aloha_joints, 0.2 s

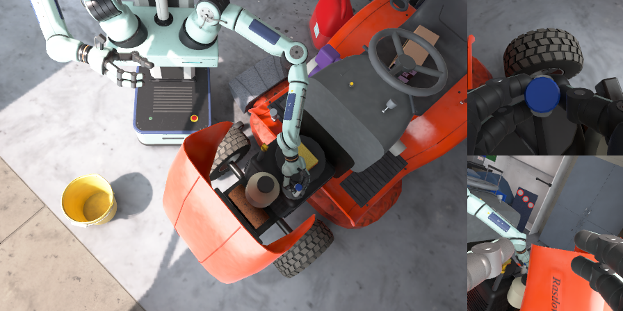R joints -13 5 -15 132 65 74 -90, 485 -26 1203, 30 95 -7, 90 -25 36, 62, tips 0 -45 177, 15 40 178, -15 40 178. L joints -118 -75 -120 74 -135 53 136, 755 615 690, 52 29 -80, 49 -87 0, 19, tips 0 19 176, 15 -22 177, -15 -22 178. Torso joints 462. Camera 1167 152 2180, -36 11 -93, 5 99 10
[-2.065, -1.316, -2.087, 1.300, -2.362, 0.926, 2.377, 0.12, 0.000, 0.019, 0.176, 0.015, -0.022, 0.177, -0.015, -0.022, 0.178, -0.227, 0.085, -0.267, 2.304, 1.137, 1.299, -1.577, 0.41, 0.000, -0.045, 0.177, 0.015, 0.040, 0.178, -0.015, 0.040, 0.178, 0.462]

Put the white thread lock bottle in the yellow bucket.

[-2.064, -1.309, -2.091, 1.305, -2.355, 0.921, 2.377, 0.03, 0.000, 0.004, 0.170, 0.015, -0.010, 0.174, -0.015, -0.008, 0.174, -0.229, 0.084, -0.267, 2.309, 1.143, 1.290, -1.577, 0.40, 0.000, -0.042, 0.177, 0.015, 0.040, 0.178, -0.015, 0.040, 0.178, 0.463]
